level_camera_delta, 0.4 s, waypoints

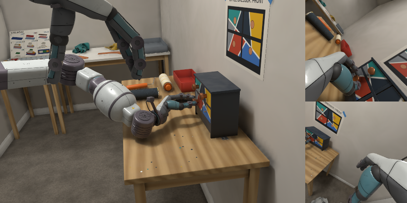R -110 122 458, 0 100 0, 99 0 10, 119, tips 21 -14 152, 30 130 154, 6 130 155. L 136 448 1062, 99 0 11, 11 0 -99, 16, tips 21 -40 152, 33 -76 154, 9 -76 153. Base. Camera 536, -3 38 93, 100 7 0

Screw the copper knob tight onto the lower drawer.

R500500500t500500500 L500501500491500499503t500502500i500499500m501499500 B500500500
